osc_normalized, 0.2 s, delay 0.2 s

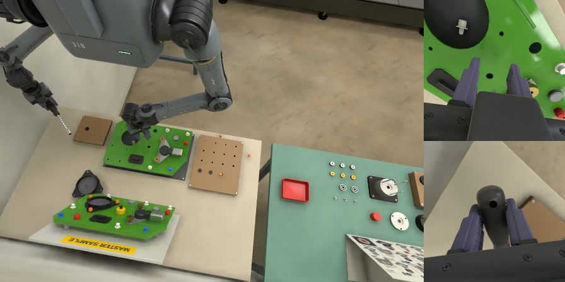R 54 -465 137, -1 0 -100, -75 66 0, 33. L 115 4 97, 0 0 -100, -60 80 0, 39. Base. Camera 544 358 1135, -40 -1 -92, -15 99 5

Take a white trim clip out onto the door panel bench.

[0.000, 0.000, 0.000, 0.000, 0.000, 0.000, 0.97, 0.025, -0.128, -0.111, -0.007, -0.004, -0.038, 0.16, 0.000, 0.000, 0.000]
